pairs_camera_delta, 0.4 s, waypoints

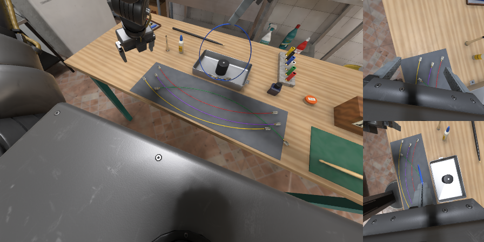R 158 -305 362, -36 23 90, 48 -79 39, 1. L -180 -282 502, -27 6 96, 82 -52 26, 110. Base. Camera 487, 0 -45 -89

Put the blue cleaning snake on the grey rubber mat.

R: position x=-6 y=+8 z=-1 rotation rx=-0.1 ry=-0.8 rz=-0.7 grip=-1 | L: position x=+0 y=+0 z=+0 | base forward=+0 left=+0 turn_left=+0.0
